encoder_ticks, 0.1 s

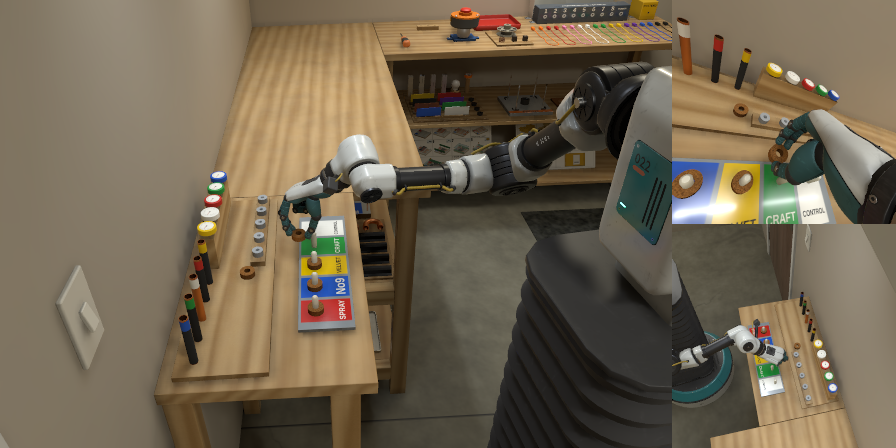R joints 0 44 102 21 -61 45, 475 -476 75, 15 6 -99, 86 -50 10, 25, tips 14 26 125, 24 65 126, 7 65 125, -10 41 61, -21 40 55. Torso joints 409. Base. Camera 544 519 784, -12 -81 -57, -99 17 -3
2048,2545,3204,2288,1359,2560,25,14,26,125,24,65,126,7,65,125,-10,41,61,-21,40,55,409,0,0,2048

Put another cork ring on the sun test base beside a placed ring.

1921,2698,3236,2391,1485,2606,10,15,31,124,23,61,125,7,65,126,-10,41,61,-21,40,55,409,0,0,2048
